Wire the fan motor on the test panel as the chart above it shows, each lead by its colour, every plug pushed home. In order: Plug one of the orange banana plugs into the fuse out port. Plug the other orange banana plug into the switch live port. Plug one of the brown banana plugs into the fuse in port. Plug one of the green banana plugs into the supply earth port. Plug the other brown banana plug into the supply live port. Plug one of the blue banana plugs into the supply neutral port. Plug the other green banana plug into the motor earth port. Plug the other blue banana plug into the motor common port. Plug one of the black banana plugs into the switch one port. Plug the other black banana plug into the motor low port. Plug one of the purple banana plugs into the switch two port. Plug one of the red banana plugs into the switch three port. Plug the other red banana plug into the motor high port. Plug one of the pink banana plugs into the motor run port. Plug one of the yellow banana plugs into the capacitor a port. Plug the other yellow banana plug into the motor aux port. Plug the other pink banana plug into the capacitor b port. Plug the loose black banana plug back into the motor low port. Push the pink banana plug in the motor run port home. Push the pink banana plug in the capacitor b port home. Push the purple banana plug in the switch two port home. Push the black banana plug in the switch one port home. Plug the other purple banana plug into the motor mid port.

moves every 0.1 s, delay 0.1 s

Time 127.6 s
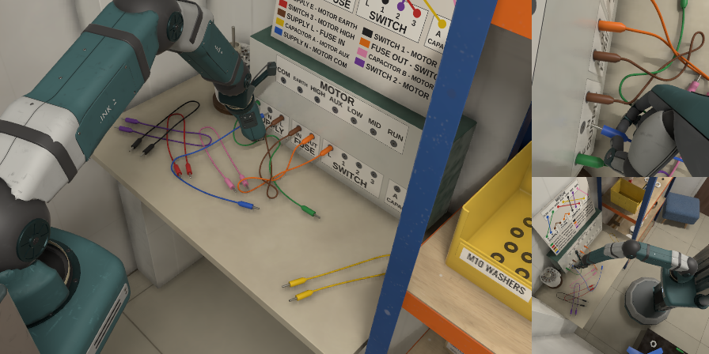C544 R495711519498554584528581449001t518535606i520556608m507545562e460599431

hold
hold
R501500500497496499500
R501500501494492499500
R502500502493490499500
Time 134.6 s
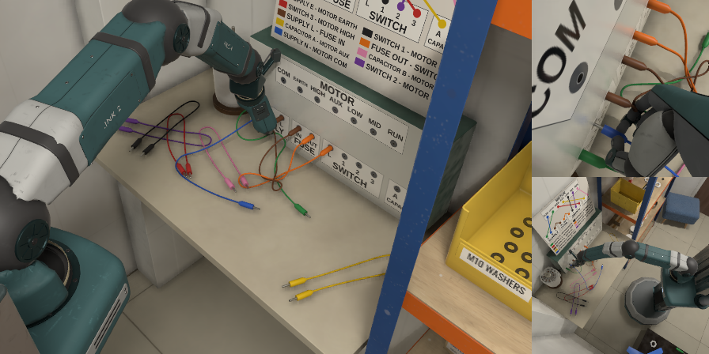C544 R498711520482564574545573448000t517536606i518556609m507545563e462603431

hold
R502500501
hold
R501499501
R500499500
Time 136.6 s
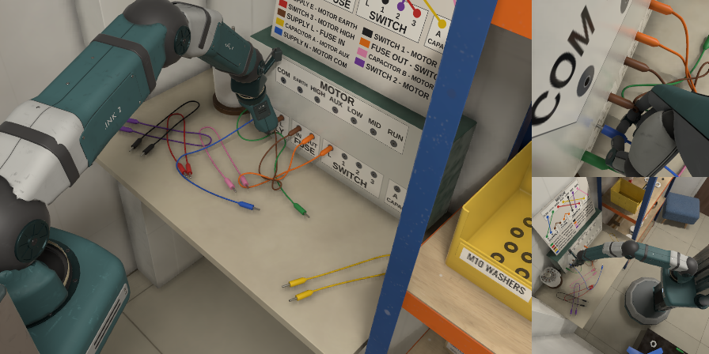C544 R498711521482564574545573448000t517536606i518556609m507545563e462604431

hold
R503499502
hold
R502499502501500500500
hold
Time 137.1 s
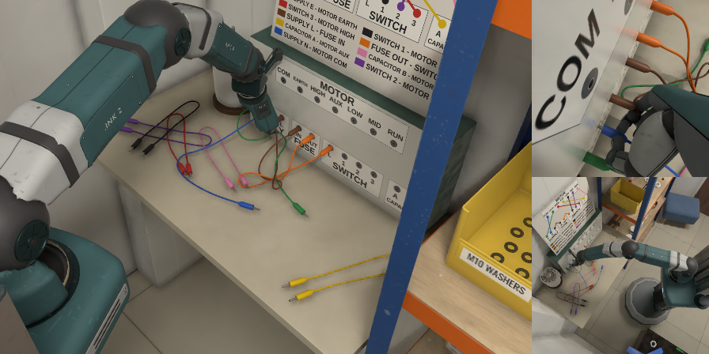C544 R499711521482564574545573448000t517536606i518556609m507545563e462604431

R502500502
R502500502500500500500
R500500500
hold
hold
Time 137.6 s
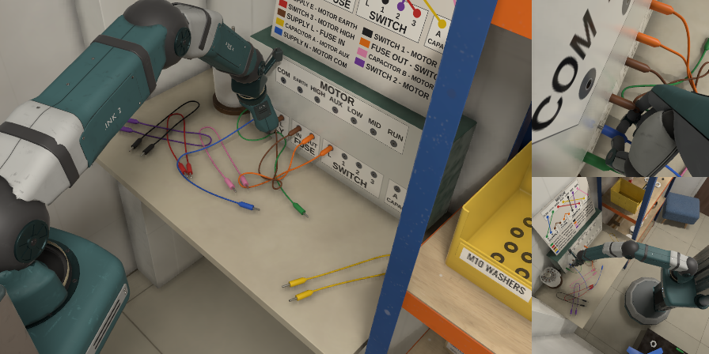C544 R499711521483564575545573449000t517536606i518556609m507545563e462604431

hold
hold
R500500499504503500500
R499500497508507499500
R499500498510509500500t503518489i504482487
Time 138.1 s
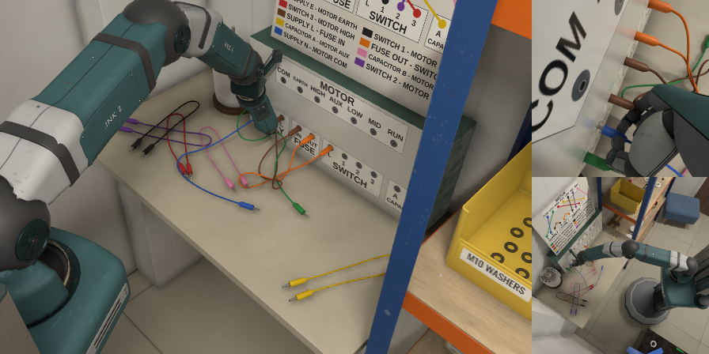C544 R499711521486559579543576451000t517536606i518556609m507545563e462602431

R500500498510509500500
R502499500507506500500t503520488i505481486
R504498501503503500500
R505498503
R507498505
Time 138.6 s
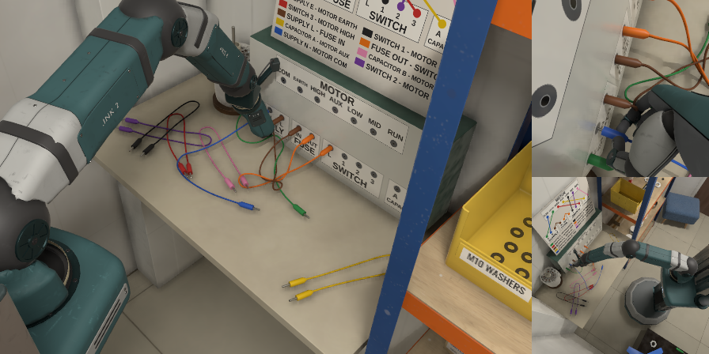C544 R499711522493552585539580454000t516536607i518556609m507545563e462601431

R508497506
R509497508501501500500
R509497509
R509497509
R507498507
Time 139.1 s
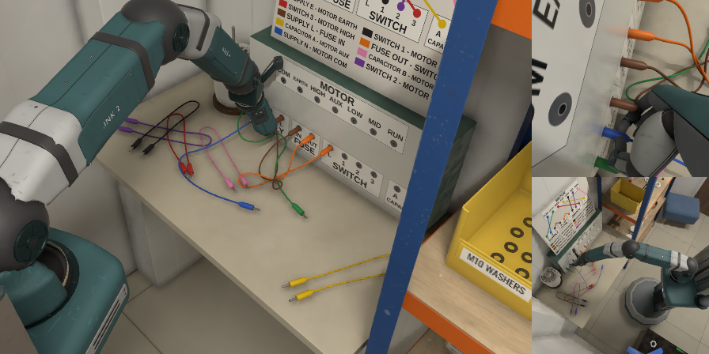C544 R501710523494552585538580454000t514536606i518557609m507545563e462603431

hold
R504499505
R503499503
R501500502
R500500500
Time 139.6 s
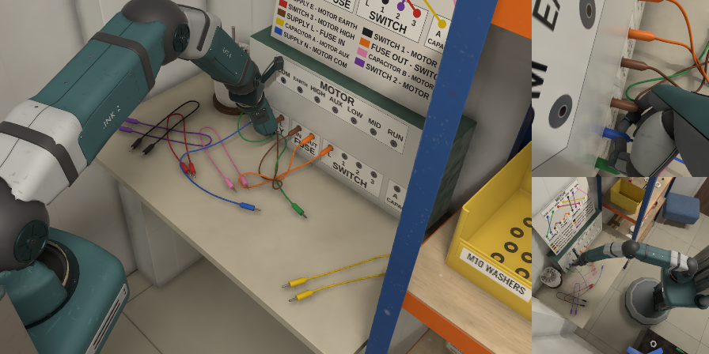C544 R501710523494552585538580454000t514536606i518556609m507545563e462603431

R500500500
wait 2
Rt505517489i504482487m500500501
Rt504509495i502491493m500499505
Rt503498500i500503497m500498508
Rt502494501i499507498m500499506
Rt502493502i499508499
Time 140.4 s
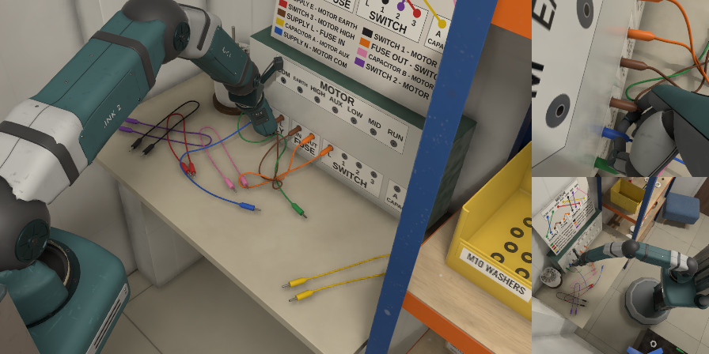C544 R501710523494551586538580454000t517535606i518558608m507543569e462602431

Rt501495500i499507500m499500502
Rt500499499m499500504
Ri500502500
R500498495i500501501
R500493487i500500501
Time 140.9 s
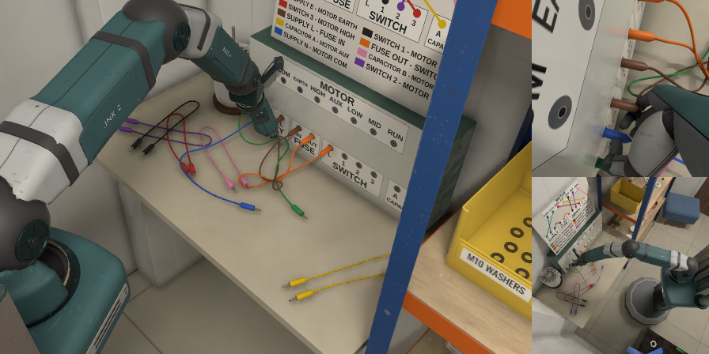C544 R501710523494551586538580454009t517530606i518566607m506543574e462602430

R496486476500501500500i500499501
R487482464500500500500i500498500
R482480455498492496500
R483481449496479488500i500498499
R491485451494469482500
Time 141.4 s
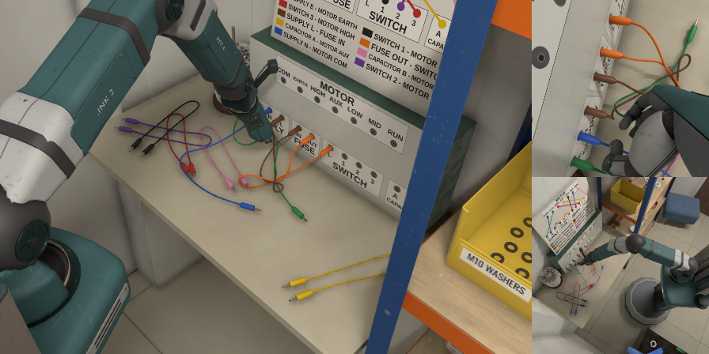C544 R495702503488554584550576458009t517530606i518565608m506543574e461582423

R501491457492464479500
R509495464490463478500i500499500
R514498468490464477500
R516499469490464477500
R516499469489464476500
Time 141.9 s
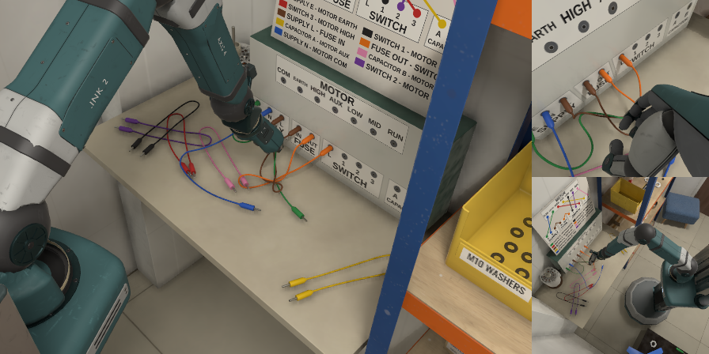C544 R499700483467575558590543496008t517531606i518564608m506543574e466573415

R516499470488464476500
R516498470487464476500
R517500471485465476500
R519502473485465476500
R523508476485467477500
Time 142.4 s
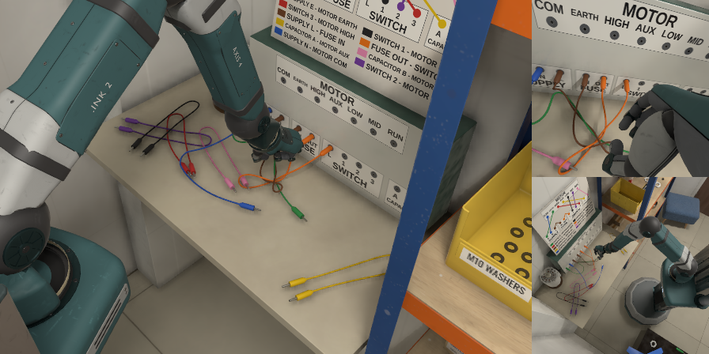C544 R508700466480596519586508550008t517531606i518564608m506543574e471569409

R528519478485470479500
R527529479488479484500
R521534478494492492500
R514532479498500497500
R509525483500502499500
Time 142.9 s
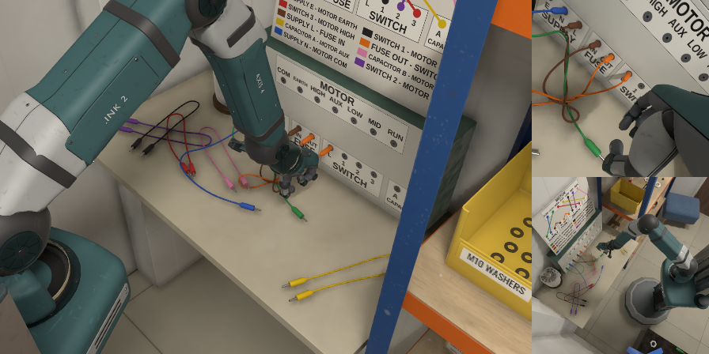C544 R521714455500600500570500572008t517531606i518564608m506543574e481579409

R505516489500502499500
R502507495
hold
hold
hold
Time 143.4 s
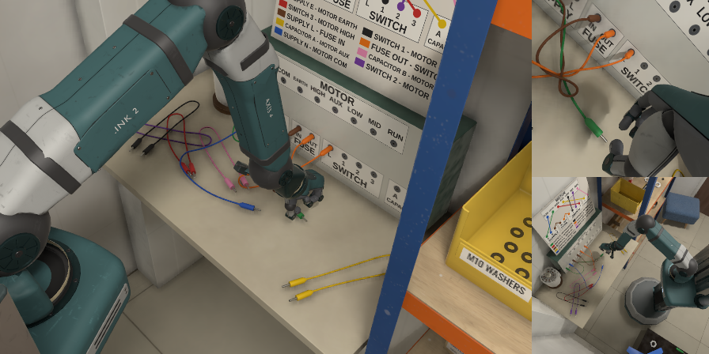C544 R522718452500600500571500571008t517531606i518564608m506543574e483583409

R499502505498495498500t500496500i500503500
R498506510495488494500
R496511516493481491500t500497500
R495515519492478489500
R495519515494482491500
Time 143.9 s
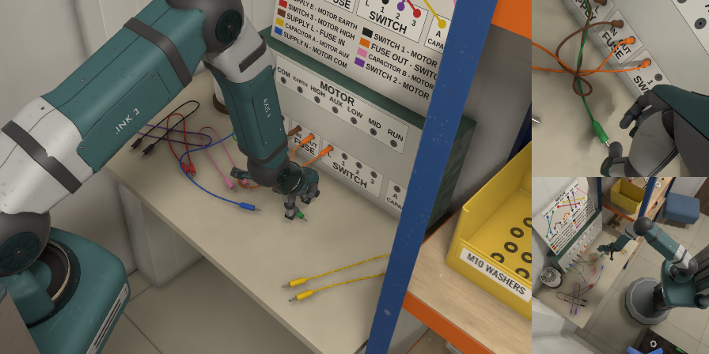C544 R521722458513599492552500585013t517527606i518567608m506544574e482587413

R497521509497490495500
R499518504499496498500
R499513502
hold
R499502500
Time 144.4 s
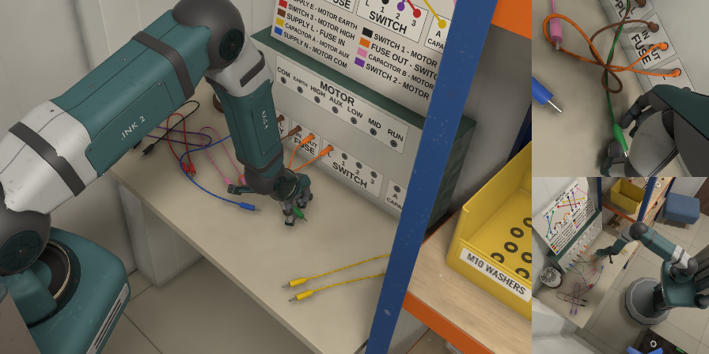C544 R521730460519598491544500590013t517527606i518567607m506544574e482594416

hold
hold
Rt500505500i500495500
hold
hold
Ri500496501
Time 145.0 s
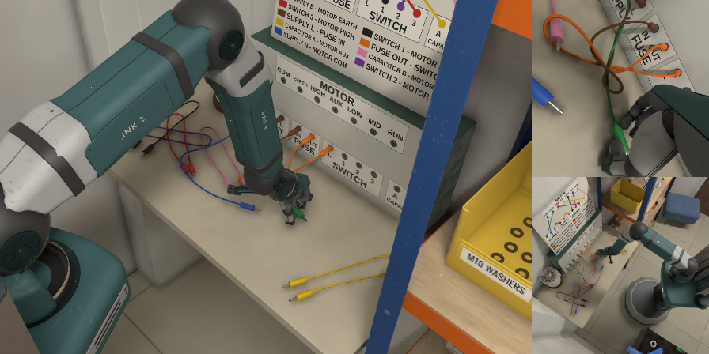C544 R520730460519598491544500590007t517531606i518563607m506543574e482595416

Rt500501500i500496501
Rt500498500i500496501
Rt500496500i500495500
Rt500501499i500498499
Rt501507498i501495498m500500497
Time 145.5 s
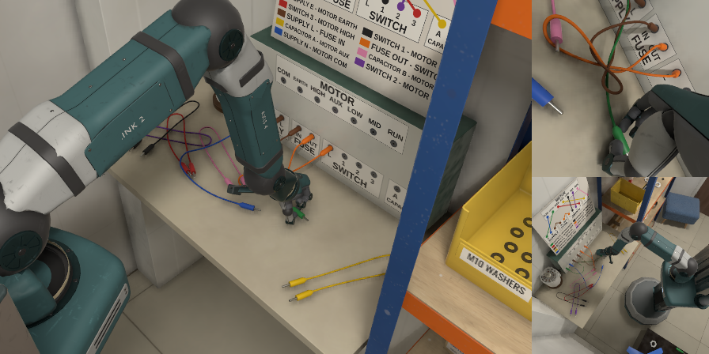C544 R520730460519598491544500590006t517530606i518558607m506543574e482594416

Rt501511496i501493496
R500501499t501510496m500500497
Rt501509496i501492496m500500497
R500498499t501506498i501495499m500500497
R500494500t501504498i501496499m500500497
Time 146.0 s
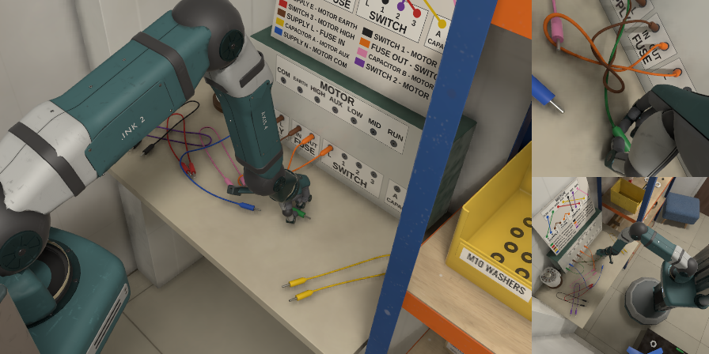C544 R520730460518598491544500590001t517534606i519556606m506544569e482594416

R501490500t501503499i500498500m500500497
R501487500i500497499m500500497
R500487500m501500497
R500488500t501504498i501495498m501500497
R500491500
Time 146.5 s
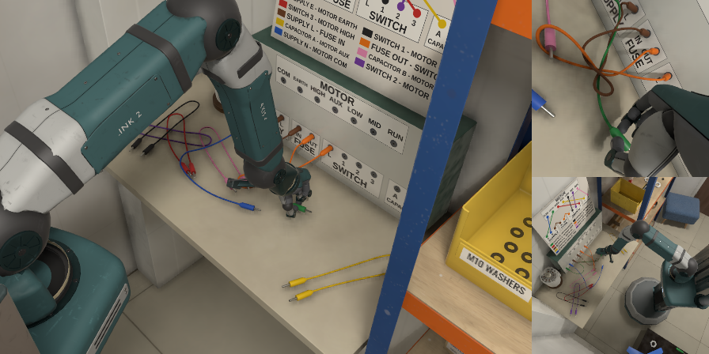C544 R520723460519598491544500590001t518534606i519556607m507544564e481589414

R500495500m500501498
hold
hold
hold
R492499496499497499500t500504498i501496498
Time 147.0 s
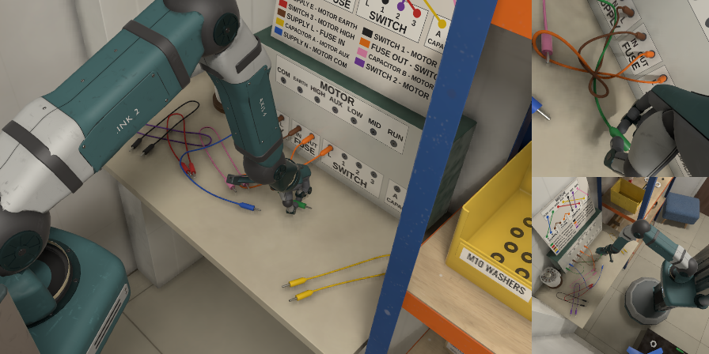C544 R520723460519598491544500590001t518534606i519556607m507545563e481588414

R482498492499494497500t500504499i501497499m500500501
R473497489499491495500t500503499i500497499
R469498489498489494500m500500502
R473500499497486492500
R481505512497483490500m500500502
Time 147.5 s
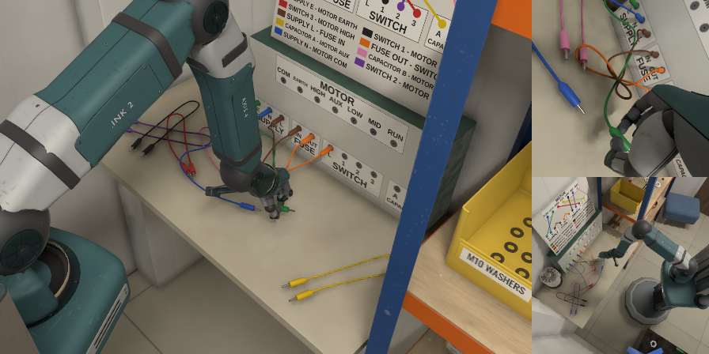C544 R509722456529595492528499596001t518534606i519556608m507544564e476585416

R493512522497484490500t500504499
R501516525497488492500
R503517517499494496500m500500501
R501515507500497498500
R499509501500497497500
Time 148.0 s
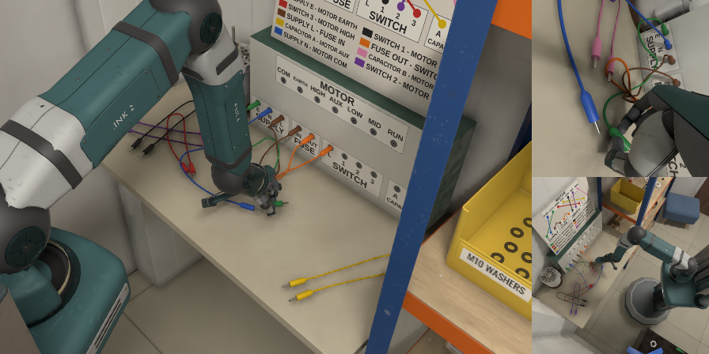C544 R508729465542591496510500599001t517535607i518557608m507544566e475594421

R499504500500494494500
R499503500499490489500t501504498i501496498
R499502500499487484500t501505498i501495498m500500499
R499502499500487483500m500500498
R499502499501489484500t501506497i501494497
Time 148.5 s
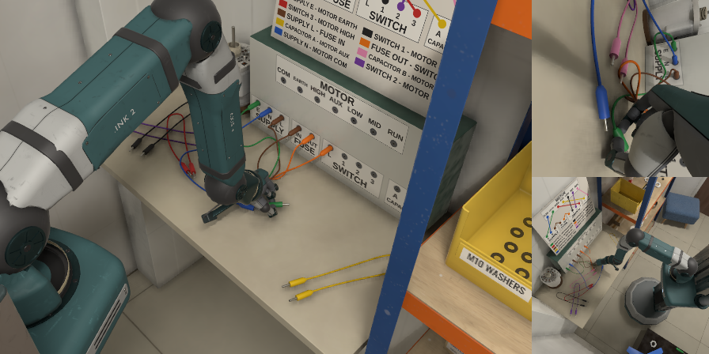C544 R508729465559580504493500600001t517534607i519557608m507544565e474597423

R500502499501491487500t501507497m500501498
R500502499500494490500
R501502499500497494500
hold
hold
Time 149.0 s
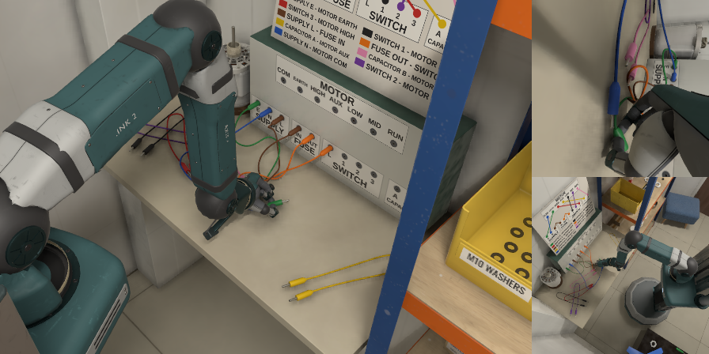C544 R509728466570571512484500599002t517535606i518557608m507545563e474600424

R500502499
hold
hold
hold
R500500500500500500500
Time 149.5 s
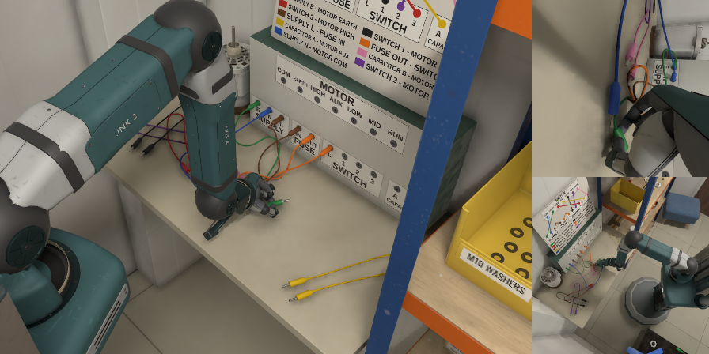C544 R508728466570571512484500599002t517535606i518557608m507545563e474600424

hold
hold
hold
R500500500
hold
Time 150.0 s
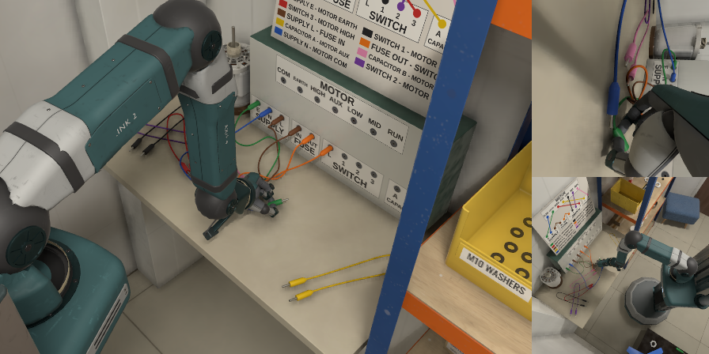C544 R508728466570571512484500599002t517535606i518557608m507545563e474600424

hold
hold
hold
Rt501504498i501496498m500499502
Rt501500499i500502499m500498506
Rt501496501i499506500m499500507
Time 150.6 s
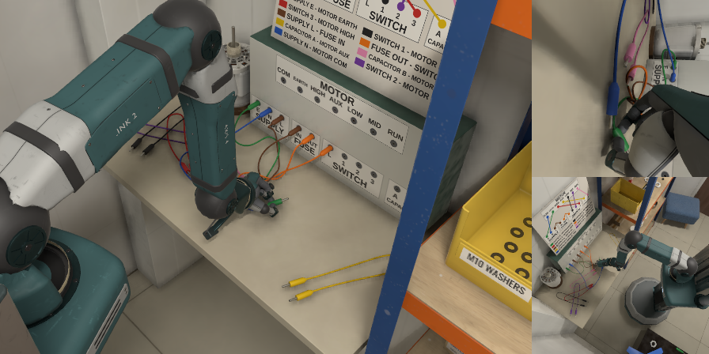C544 R508728466570571512484500599002t517534606i518558608m507544567e474600424

Rt501495501i499507500m499500506
Rt500496500i499506500m500500506
Rm500499504
Ri500502500m500500502
Rt500501500i500499500m500500501
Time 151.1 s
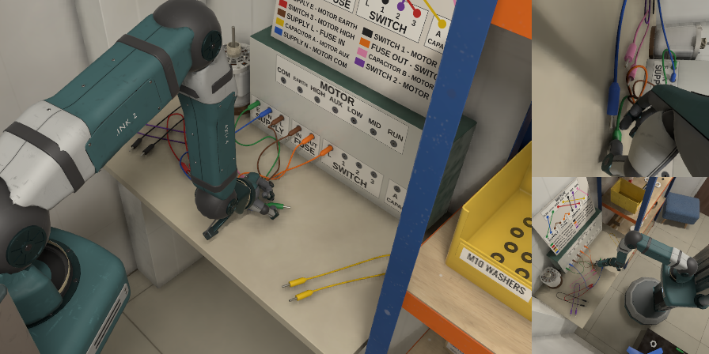C544 R508728466570571512484500599010t518530606i518565608m506544574e474600424

hold
R500500499
hold
hold
R500502500
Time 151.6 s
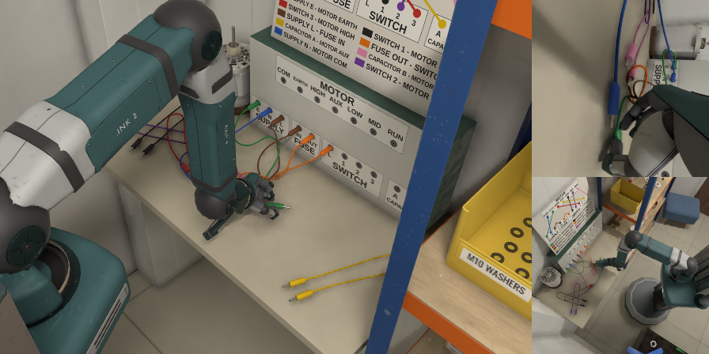C544 R508728466570571512484500599008t518531606i518564608m506543574e474600424

R500504500
hold
hold
Rt501499500
Rt501504500i501495500
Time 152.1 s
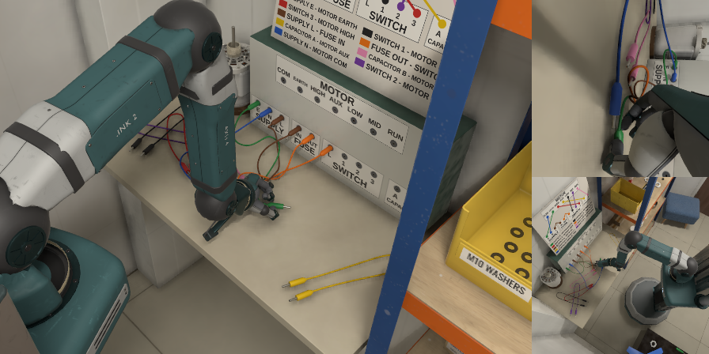C544 R508729466570571512484500599008t517531606i518564608m506543574e474601424

R500502500
hold
Ri500495500
Rt500502500i500495500
Rt500498500i500499500
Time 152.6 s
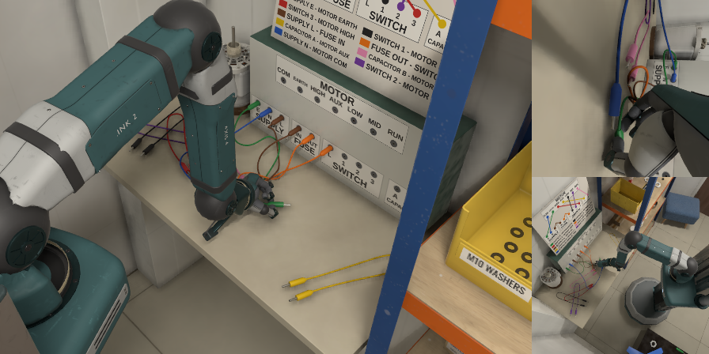C544 R508728466570571512484499599002t517534606i518559608m506544574e474601424

Rt501503498i501496498m500500499
Rt501507496i501492496m500500497
Rt502510495i502490495
Rm500500497
R500500499m500500497
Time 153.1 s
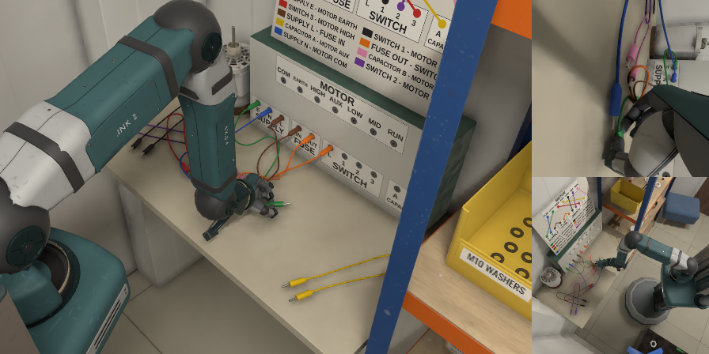C544 R508729466570571512484500599001t517535606i519557607m506544571e474601424

R500496499499500500500t501509496m500500497
R500492500m500500497
R500489500t501507497i501493497m500500497
R500488500t501504498i501496498m500500497
R500488500m500500497
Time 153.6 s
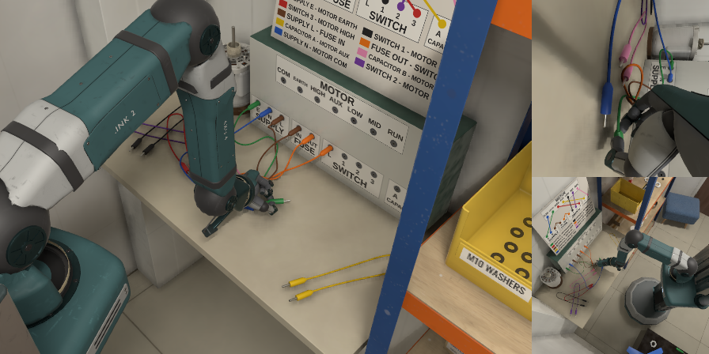C544 R508725466570571512483500599001t518535606i519557607m507544566e473597423

R500491500i501495498m500500497
Rm500501498
hold
hold
R500491500t501508497i501493497
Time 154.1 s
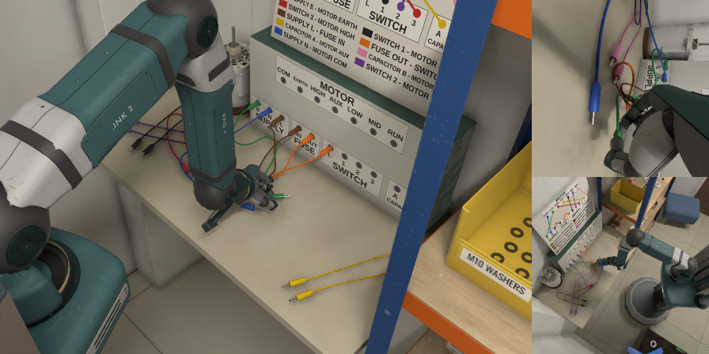C544 R508722466569571511483500599002t518534606i519557608m506545563e473594422

R500480501499499499500t501509496i501492496
R499466505496496498500m500500499
R499457511492492496500t501510495i501491495
R497453522485485492500t501511495
R496455532479478489500
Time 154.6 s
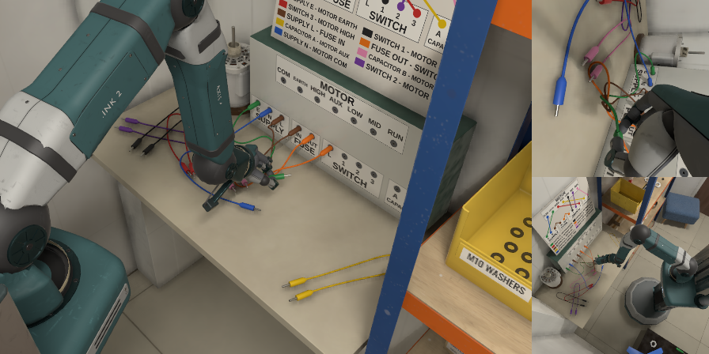C544 R507703472574566513468518593001t517534607i518557608m507545563e467578418

R495458538476474488500
R496460540475472488500t501513493i502489493
R499464542477473489500t502514492i503487492
R504469542480475491500t502516491i503485491
R512482536487484494500t503518489i504484489
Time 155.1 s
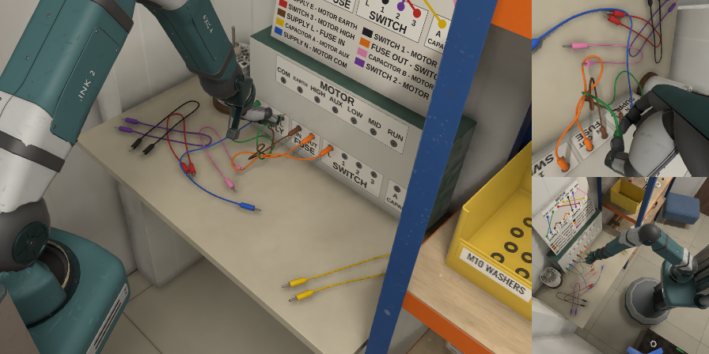C544 R507685491578558523442555560001t517535607i518557608m507545563e459568416

R518494529494493498500t503520488i504482488
R517502521498499500500
R512502514500501500500
R506501506
Rt502516490i503486490m500501500
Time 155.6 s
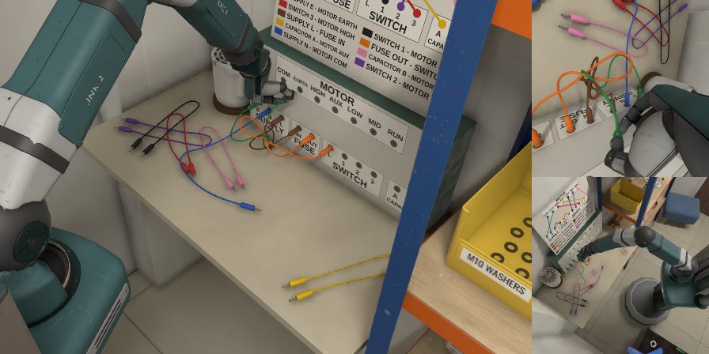C544 R514684501578557524440560553001t518535607i519557608m507545563e461574419

Rt501512493i502489493m500501499
Rt501510495i502491495
hold
R500500501498499501500
R501501503496499501500
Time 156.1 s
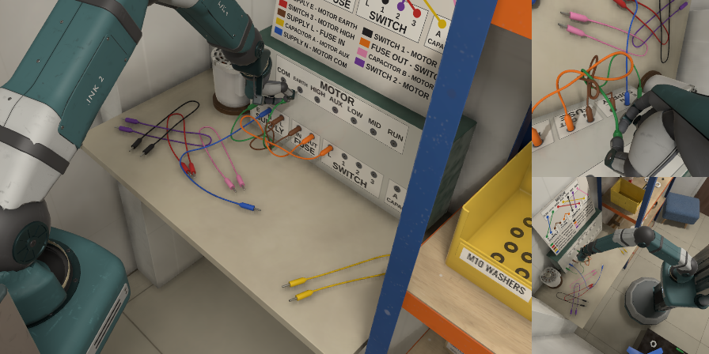C544 R514684501578558524440560552001t517535607i520557608m507546562e461574419

R502501504
R503501504499500501500
R503500503
R504499503
R504498504500500500500
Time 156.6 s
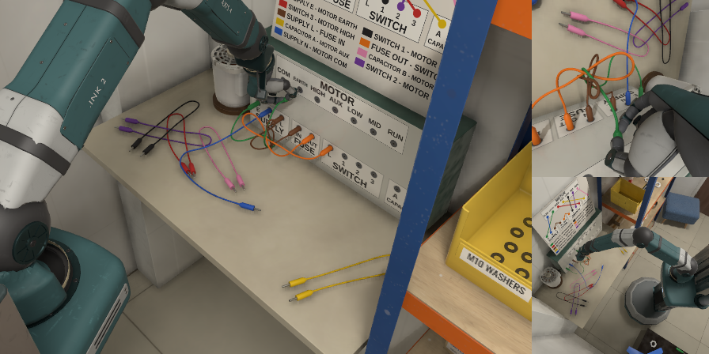C544 R515684503577559522439561551001t517535607i520557608m507546562e462577420

R503498504
R503498504t502511494i501489494m500500501
Rt502513493i501488492
Rt502515492i501486491
Rt501516491i500484490
